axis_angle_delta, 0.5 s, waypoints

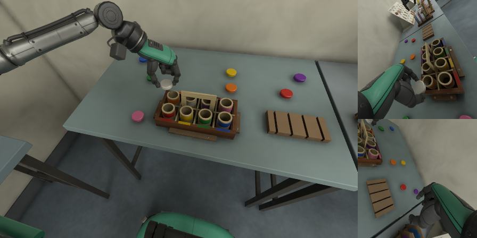R 519 -320 189, 10 -13 -99, 81 58 0, 30, tips 15 16 124, 15 78 126, 7 44 74, -10 40 66, -21 39 59. L 517 167 89, 0 1 -100, -39 92 1, 21, tips 15 -22 124, 16 -71 125, 7 -45 63, -10 -42 56, -22 -42 51. Base. Camera 159 20 428, 55 18 -81, 24 -97 -5

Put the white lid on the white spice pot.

right position: 0.0 0.0 0.0; gripper: 3.0; thumb: 0.0 0.0 0.0; index: 0.0 0.0 0.0; middle: 0.0 0.0 0.0; ring: 0.0 0.0 0.0; little: 0.0 0.0 0.0
left position: -1.6 -7.9 -0.7; rotation: -0.14 0.04 0.99 1.4; gripper: 0.6; thumb: 0.1 -1.5 -0.3; index: 0.2 1.4 -0.3; middle: 0.0 0.0 0.0; ring: -0.1 -0.2 -0.1; little: 0.0 0.0 0.0
base: 0.0 0.0 0.0
